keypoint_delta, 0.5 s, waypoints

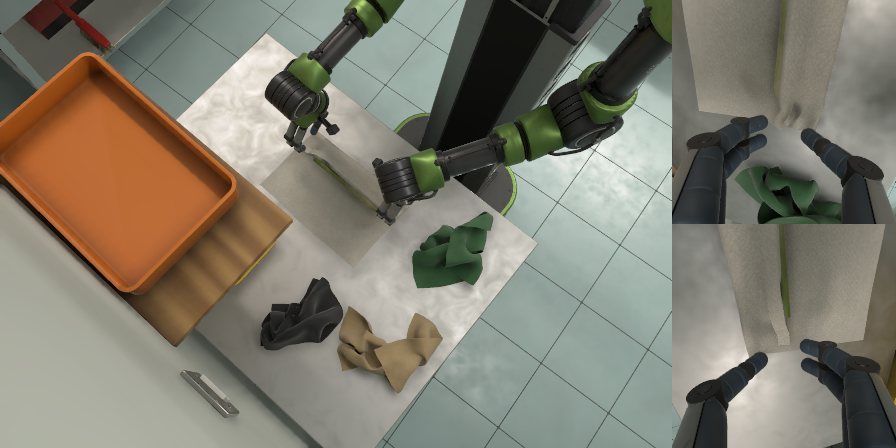R -75 1266 589, -12 98 -14, -65 -18 -74, 35, tips 0 -27 146, 12 26 147, -12 26 146. L 128 1265 414, -12 98 -13, 64 18 74, 36, tips 0 27 145, 12 -26 146, -12 -26 147. Base. Camera 2141, 0 96 28, 100 0 0

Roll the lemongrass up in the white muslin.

R536507498458482416484469454t500509499i500489500m500489500 L496507530425483447458469477t500491501i500509500m500510500 B500500500
